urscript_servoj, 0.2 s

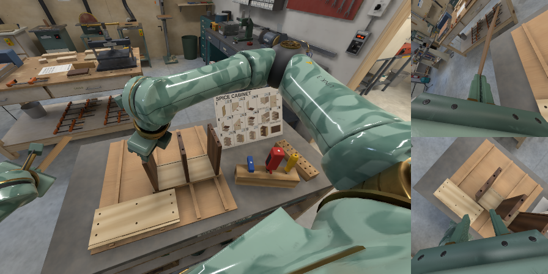R joints 97 29 -93 119 100 -95 81, 420 -51 1214, 36 14 -92, 63 -77 13, 45. L joints 48 44 -59 106 34 -90 36, 581 278 1142, 80 23 -55, -35 -57 -75, 2. Torso joints 515. Base. Head -30 45. Camera 93 -41 1555, 61 -35 -71, -50 -87 0
servoj([1.6848, 0.5059, -1.6313, 2.0814, 1.7508, -1.6587, 1.4068]) # right
rq_move(151) # right
servoj([0.8374, 0.7661, -1.0254, 1.8462, 0.5925, -1.5663, 0.6196]) # left
rq_move(250) # left
set_torso([0.515])
set_base([0.000, 0.000, 0.0000])
set_head([-0.5247, 0.7857])

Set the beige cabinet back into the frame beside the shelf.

servoj([1.7274, 0.4335, -1.6139, 2.1087, 1.7777, -1.6326, 1.6351]) # right
servoj([0.8715, 0.6927, -0.8818, 1.8776, 0.9024, -1.8410, 0.7959]) # left
rq_move(255) # left
set_base([0.000, 0.000, 0.0002])
set_head([-0.5219, 0.7853])
